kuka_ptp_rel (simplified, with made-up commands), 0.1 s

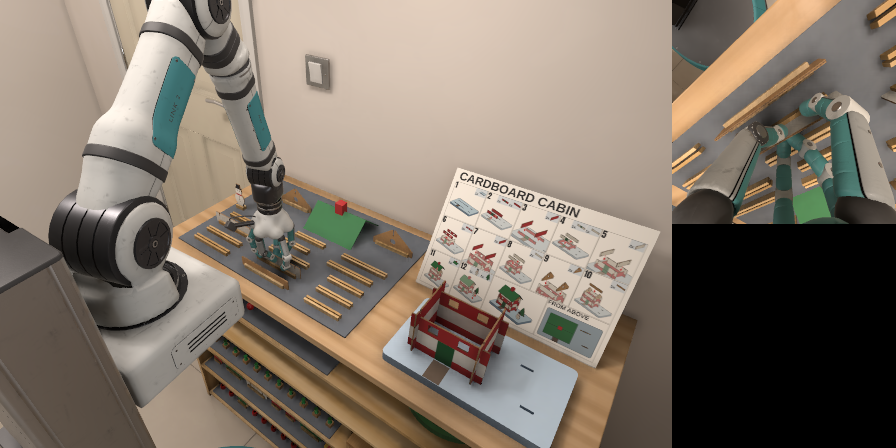R joints -15 41 120 0 19 19, 474 113 844, 0 0 -100, 100 -8 0, 2, tips 0 -6 146, 41 -13 147, 6 9 146, -7 9 145, -41 -13 147. Torso joints 760. Base. Camera -161 -499 1577, 67 45 -59, 55 -84 -1

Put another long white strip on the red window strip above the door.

PTP_REL {A1 0.00, A2 -1.44, A3 0.52, A4 -0.01, A5 0.92, A6 0.01}
GRIP(0.0)
